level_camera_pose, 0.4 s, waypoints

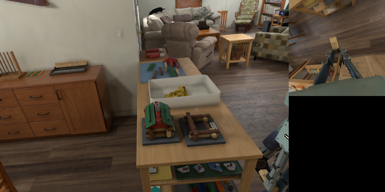R 320 495 332, -26 96 -8, 96 26 -2, 23. Base. Camera 764, -4 49 87, 100 9 0
R580624333474596492596526498023 B500500500

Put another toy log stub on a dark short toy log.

R580624333474596492596526498000 B501433500
